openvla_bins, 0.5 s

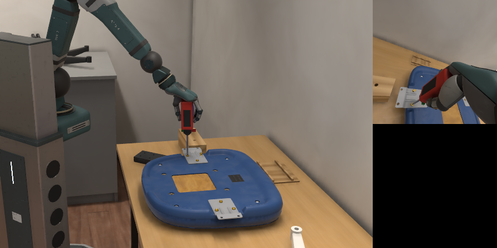R 4 -24 1735, 6 89 44, 95 8 -29, 36, tips 8 21 124, 21 70 125, 6 74 125. Base. Camera 787, 3 -94 -34

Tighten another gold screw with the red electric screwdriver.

130 126 127 128 128 128 55 131 129 127 128 128 128 128 128 128 128 128 128
